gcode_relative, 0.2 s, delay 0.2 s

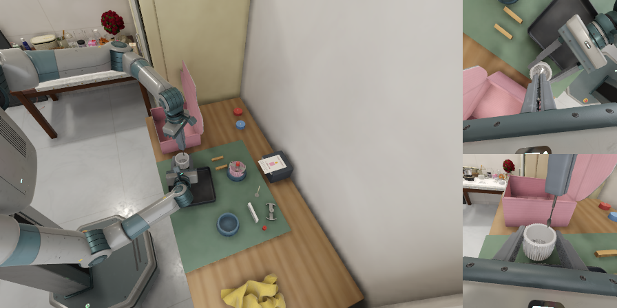R 574 130 51, 21 92 -34, 97 -23 0, 65. L 582 119 155, 3 -4 -100, -70 -71 1, 3. Base. Camera 488 -554 989, 27 54 -80, 92 -37 6

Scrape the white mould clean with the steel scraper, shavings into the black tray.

T1 G91 G1 X0.0 Y-0.4 Z0.0 A0.0 B0.0 C0.0 S55.6
T2 G91 G1 X14.9 Y-19.3 Z1.9 A0.0 B0.0 C0.0 S0.0
